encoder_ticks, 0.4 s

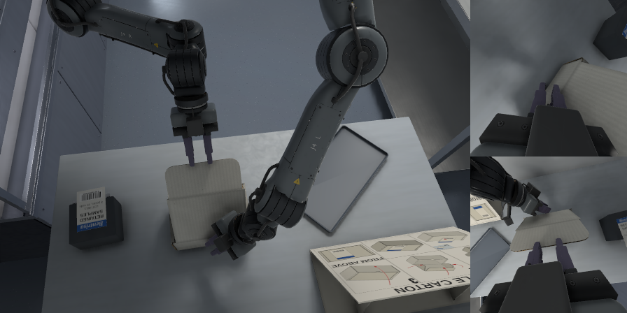R joints 7 2 -74 97 64 -67 -6, 360 91 1107, 53 15 -83, 26 -96 0, 30. L joints 45 23 -85 47 -35 8 58, 519 137 940, 14 -50 -86, -72 -64 25, 15. Torso joints 754. Base. Camera 691 207 1792, -45 -5 -89, -12 99 0
2132,2066,1211,3151,2775,1288,1981,30,2560,2313,1086,2578,1646,2141,2707,15,754,0,0,2048

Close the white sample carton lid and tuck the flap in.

2059,2111,1205,3107,2678,1495,2101,30,2559,2315,1086,2584,1642,2140,2709,16,754,0,0,2048
